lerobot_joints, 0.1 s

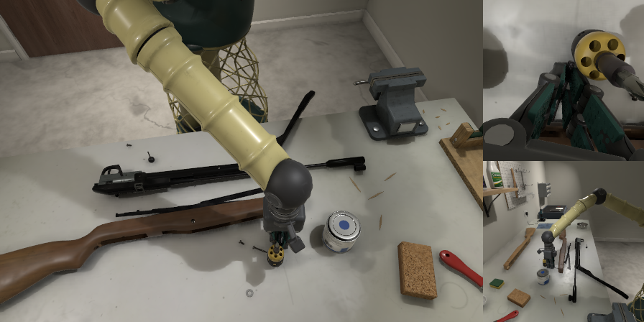R joints 134 49 11 77 132 61 52, 776 -653 19, 0 1 -100, -82 -58 -1, 9. Torso joints 604. Camera 907 -932 739, -37 45 -81, 80 60 -4
{"j1.pos": 133.6, "j2.pos": 48.7, "j3.pos": 11.4, "j4.pos": 77.2, "j5.pos": 132.1, "j6.pos": 60.6, "j7.pos": 51.7, "grip.pos": 8, "t1.pos": 603.8}

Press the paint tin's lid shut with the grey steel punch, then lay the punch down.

{"j1.pos": 133.6, "j2.pos": 48.7, "j3.pos": 11.4, "j4.pos": 77.2, "j5.pos": 132.1, "j6.pos": 60.6, "j7.pos": 51.7, "grip.pos": 0, "t1.pos": 603.8}
